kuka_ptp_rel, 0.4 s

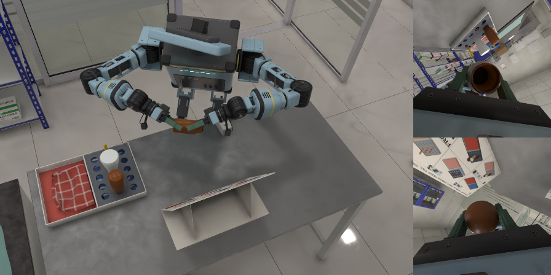R joints 120 45 -74 108 106 -33 119, 553 -25 1098, 31 90 -30, -70 0 -71, 59. L joints 136 45 -92 110 108 -25 125, 551 19 1101, 35 -87 -35, 70 0 71, 58. Torso joints 346. Base. Camera 1581 162 2361, -62 -4 -79, -12 99 4

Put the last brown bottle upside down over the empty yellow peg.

R: GRIP(49.0)
L: PTP_REL {A1 -0.02, A2 0.04, A3 0.03, A4 0.03, A5 0.08, A6 -0.09, A7 -0.05}
L: GRIP(95.4)
